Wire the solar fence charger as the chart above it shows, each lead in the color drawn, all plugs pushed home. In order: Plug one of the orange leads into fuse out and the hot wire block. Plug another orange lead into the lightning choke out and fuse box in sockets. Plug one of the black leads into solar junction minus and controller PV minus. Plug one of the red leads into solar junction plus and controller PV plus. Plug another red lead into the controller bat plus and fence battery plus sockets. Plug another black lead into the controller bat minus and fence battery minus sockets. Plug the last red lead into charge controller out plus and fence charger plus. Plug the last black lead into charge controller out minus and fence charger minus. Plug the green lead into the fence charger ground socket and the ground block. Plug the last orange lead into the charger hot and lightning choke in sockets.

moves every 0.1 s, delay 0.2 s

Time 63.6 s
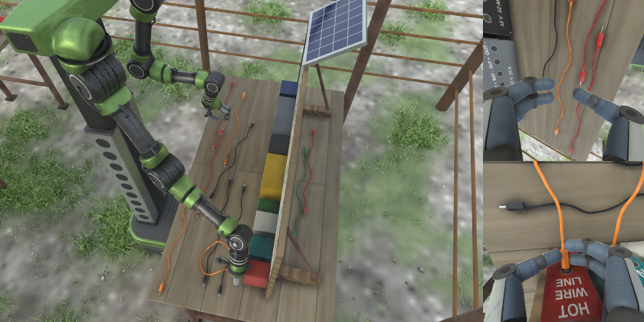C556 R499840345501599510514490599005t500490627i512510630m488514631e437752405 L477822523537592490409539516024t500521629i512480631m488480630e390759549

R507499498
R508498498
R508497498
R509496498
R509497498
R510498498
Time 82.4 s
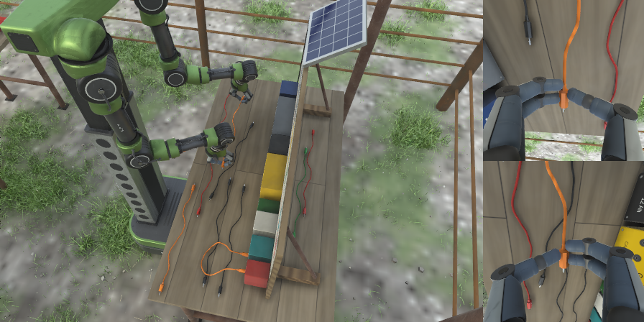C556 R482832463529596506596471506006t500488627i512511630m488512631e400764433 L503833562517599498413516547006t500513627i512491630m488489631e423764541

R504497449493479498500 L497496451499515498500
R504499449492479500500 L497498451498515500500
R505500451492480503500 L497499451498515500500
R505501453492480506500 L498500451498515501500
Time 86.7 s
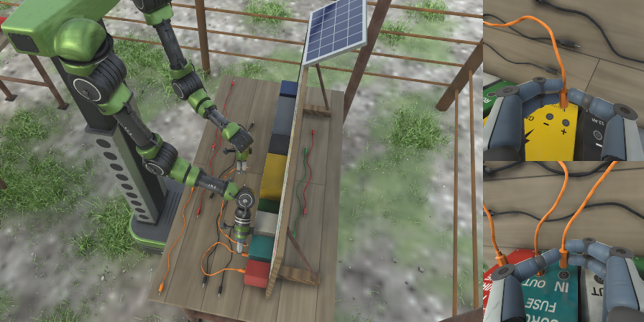C556 R502839372496599485512515598006t500488627i512511630m488512631e428759423 L502831457500597477505523597006t500513627i512491630m488489631e443757515

R505499500
R503498500499499499500
R502498500
hold
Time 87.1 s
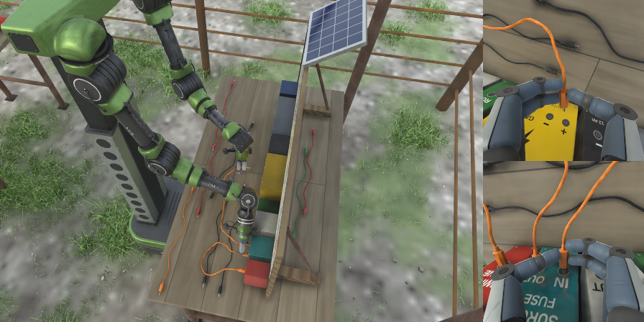C556 R503839371496599485512516598006t500488627i512511630m488512631e430758423 L502831457500597477505523597006t500513627i512491630m488489631e443757515

R501499501500500500500
hold
hold
hold
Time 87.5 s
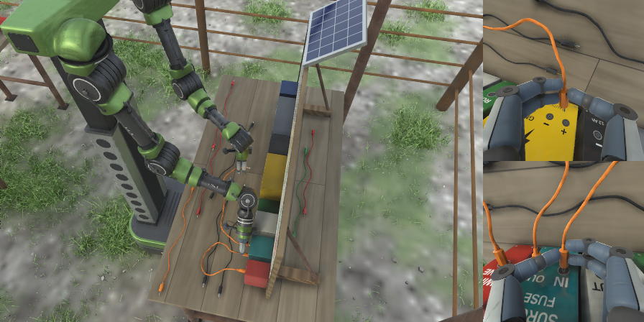C556 R503839371496599484512516598006t500488627i512511630m488512631e430758423 L502831457500597477505523597006t500513627i512491630m488489631e443757515

R505498499t500510494i500491495m500490494
R508498499
R511498498t500511494m500489494
R512498498
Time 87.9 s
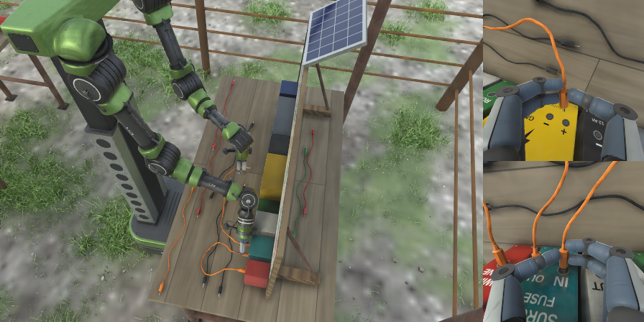C556 R504839371496599485512516598006t500489627i512511630m488512631e431758422 L502831457500597477505523597006t500513627i512491630m488489631e443757515

R513497498
R514498498
hold
R510498499
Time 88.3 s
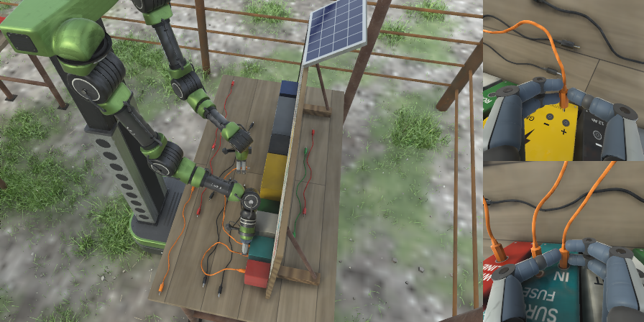C556 R506839371496599485512516598005t500489627i512511630m488512631e434757421 L502831457500597477505523597006t500513627i512491630m488489631e443757515

hold
hold
L501501501
hold
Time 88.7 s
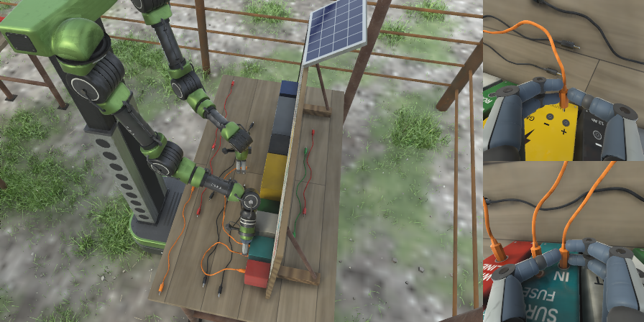C556 R506839371497599484512516598005t500489627i512511630m488512631e434757421 L502831457500597477505523597006t500513627i512491630m488489631e444757515

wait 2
R504498500t500508495i500492496m500491495
R499498501t500501498i500499498m500497497 L501500501
R499499501t500493501i500506500m500505499
R499499501t500490503i500509501m500508500 L499499502
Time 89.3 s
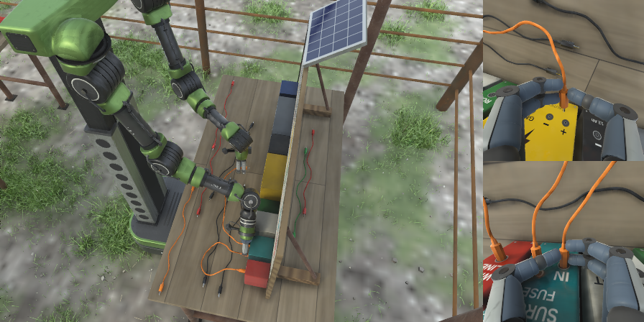C556 R506839371497599484512516598006t500489627i512511630m488512631e433757422 L502831457500597477505523597006t500513627i512491630m488489631e443757515

Rt500490503i500510501m500508500 L498498502
R498496502t500494502i500506501
R494485505500501501500t500499500i500502500m500502500
R491474508501503500500 L498498502
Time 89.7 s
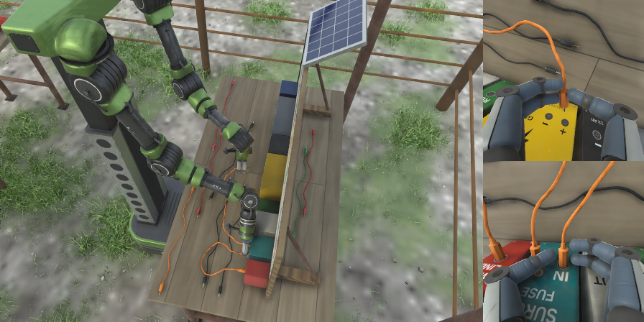C556 R506839371497599485511516598024t500479629i512519631m488519630e432758422 L502831458500597477505523597006t500513627i512491630m488489631e443757516

R487473514502508498500
R485479517503514496500
R485487520504518494500
R486491519504520493500 L499499502
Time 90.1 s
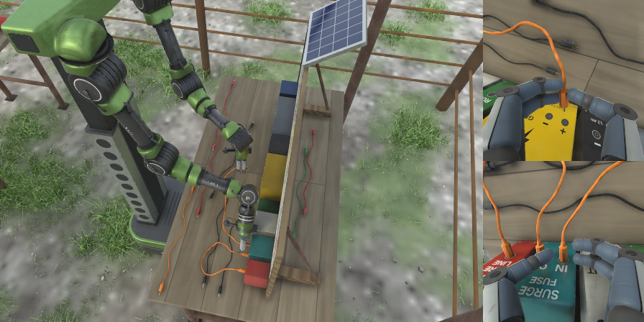C556 R503832374498599486517514597025t500479629i512520631m488520630e426760424 L502831458500597477505523597006t500513627i512491630m488489631e443758516

R487494519505521493500
R487495519505521493500 L499498502
R487495519505521493500
R487495519504520493500 L498498502
